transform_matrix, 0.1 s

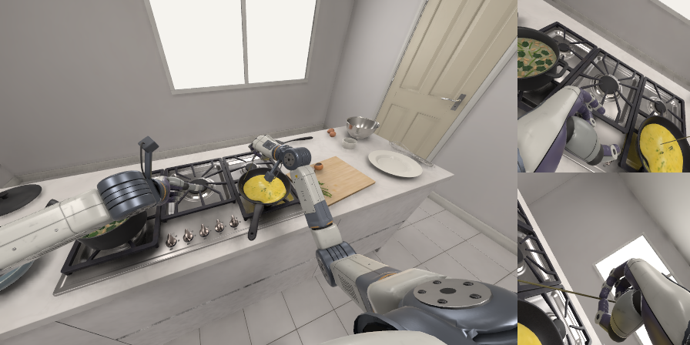R 704 -246 218, 70 0 -72, 62 50 60, 0, tips 16 36 106, 20 48 107, 6 45 63, -10 43 56, -22 42 51. L 564 17 245, 30 -74 -60, -76 -56 32, 36, tips 15 -11 125, 15 -82 125, 6 -43 74, -10 -40 66, -22 -39 60. Base. Camera 129 -33 613, 72 -28 -63, -37 -93 0
right matrix: -0.360 0.621 0.696 0.704 0.866 0.499 0.002 -0.246 -0.346 0.604 -0.718 0.218; gripper: 0.000; thumb: 0.016 0.036 0.106; index: 0.020 0.048 0.107; middle: 0.006 0.045 0.063; ring: -0.010 0.043 0.056; little: -0.022 0.042 0.051
left matrix: 0.574 -0.762 0.299 0.564 -0.363 -0.564 -0.742 0.017 0.734 0.317 -0.601 0.245; gripper: 0.036; thumb: 0.015 -0.011 0.125; index: 0.015 -0.082 0.125; middle: 0.006 -0.043 0.074; ring: -0.010 -0.040 0.066; little: -0.022 -0.039 0.060
base: 0.000 0.000 0.000

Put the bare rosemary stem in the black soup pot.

right matrix: -0.360 0.622 0.696 0.705 0.866 0.500 0.001 -0.244 -0.347 0.603 -0.718 0.218; thumb: 0.018 0.041 0.103; index: 0.021 0.043 0.103; middle: 0.007 0.045 0.063; little: -0.021 0.041 0.051
left matrix: 0.574 -0.762 0.298 0.565 -0.363 -0.563 -0.742 0.019 0.734 0.318 -0.600 0.244; index: 0.016 -0.082 0.125; middle: 0.006 -0.044 0.074
base: 0.001 0.043 -0.001
